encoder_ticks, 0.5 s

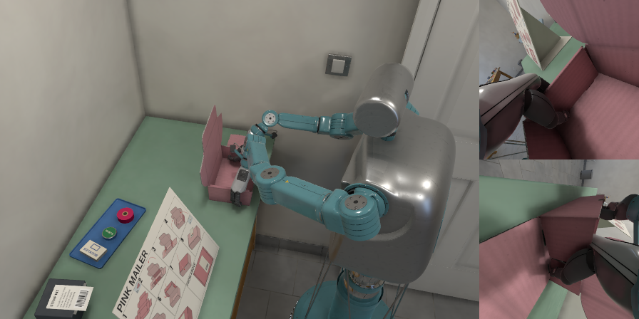R joints 44 26 -34 70 77 -55 -119, 625 -164 840, 74 13 -66, -29 95 -13, 0, tips 15 38 123, 21 50 125, 4 49 124. L joints 77 -13 -94 44 59 -109 153, 502 30 839, 0 -1 -100, 7 -100 1, 11, tips 16 -33 123, 21 -61 125, 4 -58 124. Torso joints 309. Base. Camera 19 1036 2085, 32 -66 -68, -90 -44 1
2554,2341,1667,2850,2921,1424,694,0,15,38,123,21,50,125,4,49,124,2923,1902,981,2553,2720,807,3783,11,16,-33,123,21,-61,125,4,-58,124,309,0,0,2048

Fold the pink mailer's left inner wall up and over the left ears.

2548,2337,1667,2838,2924,1433,673,0,15,76,100,18,26,111,4,44,122,2924,1916,988,2575,2723,808,3789,0,19,-67,108,20,-32,111,4,-46,119,308,0,0,2048
